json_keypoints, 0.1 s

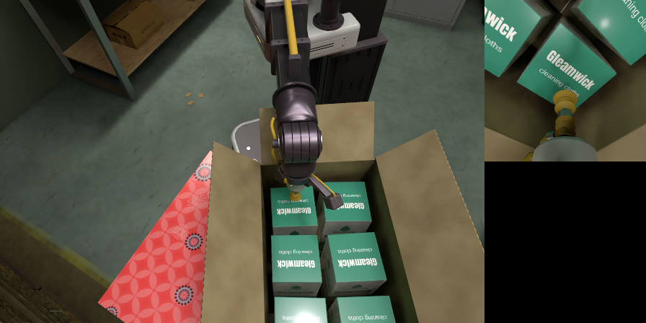R 231 657 1015, 0 1 -100, 78 62 1, 40. Camera 368 965 1662, -6 -56 -83, -96 26 -10
{"arm": {"points": [230.9, 655.8, 1135.3, 207.9, 638.3, 1015.0, 254.8, 675.8, 1015.6]}}

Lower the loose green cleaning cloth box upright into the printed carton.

{"arm": {"points": [225.9, 636.6, 1188.5, 207.5, 635.9, 1066.2, 254.2, 672.8, 1073.7]}}
